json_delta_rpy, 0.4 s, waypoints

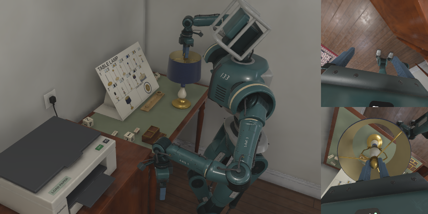R 151 -578 1078, 0 0 -100, -18 98 0, 22. L 418 302 880, 0 1 -100, 0 -100 -1, 110. Base. Camera 586 1262 1885, -13 -83 -54, -99 13 4

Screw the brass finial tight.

{"right": {"position": {"x": -0.1, "y": 0.4, "z": 0.8}, "rotation": {"roll": 0.0, "pitch": 0.0, "yaw": 0.1}, "grip": 0.34}, "left": {"position": {"x": 0.1, "y": -0.2, "z": 0.1}, "rotation": {"roll": -0.4, "pitch": -0.1, "yaw": 0.0}}, "base": {"forward": -0.4, "left": 0.1, "turn_left": 0.0}}
